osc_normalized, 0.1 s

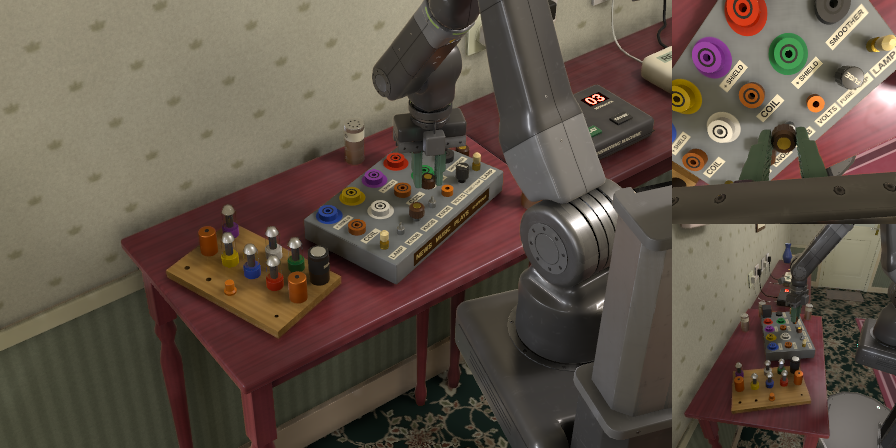R 451 66 902, 0 0 -100, -13 -99 0, 24. Camera -954 607 2025, 75 -20 -63, -28 -96 -3

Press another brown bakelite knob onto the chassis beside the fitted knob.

[-0.005, -0.009, -0.030, 0.004, -0.006, -0.010, 0.70]
